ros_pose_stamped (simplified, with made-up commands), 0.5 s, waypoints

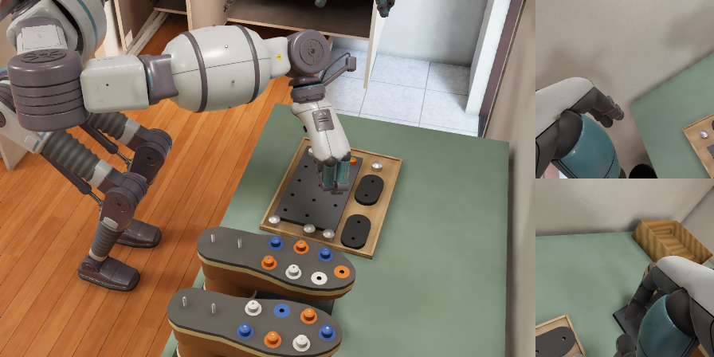R 795 -426 182, 1 0 -100, 51 -86 1, 9, tips 24 38 133, 26 79 135, 9 55 92. L 760 -24 346, 0 0 -100, -100 0 0, 119, tips 22 14 152, 30 -130 154, 6 -130 154. Base. Camera 921 -1332 1052, -19 70 -69, 97 26 0
right_pose: {position: {x: 0.7952, y: -0.4258, z: 0.1819}, orientation: {x: 0.965, y: 0.263, z: 0.006, w: 0.003}}
right_gripper: {position: 0.0090}
right_thumb: {thumb_x: 0.0241, thumb_y: 0.0375, thumb_z: 0.1335}
right_index: {index_x: 0.0260, index_y: 0.0792, index_z: 0.1354}
right_middle: {middle_x: 0.0086, middle_y: 0.0545, middle_z: 0.0925}
left_pose: {position: {x: 0.7601, y: -0.0240, z: 0.3462}, orientation: {x: 0.707, y: -0.707, z: -0.001, w: 0.000}}
left_gripper: {position: 0.1190}
left_thumb: {thumb_x: 0.0215, thumb_y: 0.0136, thumb_z: 0.1519}
left_index: {index_x: 0.0299, index_y: -0.1296, index_z: 0.1536}
left_middle: {middle_x: 0.0058, middle_y: -0.1302, middle_z: 0.1545}
base: {forward: 0.0000, left: 0.0000, turn_left: 0.000}

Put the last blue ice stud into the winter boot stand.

right_pose: {position: {x: 0.7653, y: -0.2659, z: 0.0807}, orientation: {x: 0.944, y: 0.329, z: 0.005, w: -0.001}}
right_gripper: {position: 0.0089}
right_thumb: {thumb_x: 0.0242, thumb_y: 0.0374, thumb_z: 0.1335}
right_index: {index_x: 0.0262, index_y: 0.0797, index_z: 0.1354}
right_middle: {middle_x: 0.0086, middle_y: 0.0547, middle_z: 0.0925}
left_pose: {position: {x: 0.7601, y: -0.0242, z: 0.3460}, orientation: {x: 0.707, y: -0.707, z: -0.001, w: 0.000}}
base: {forward: 0.0001, left: -0.0001, turn_left: 0.000}
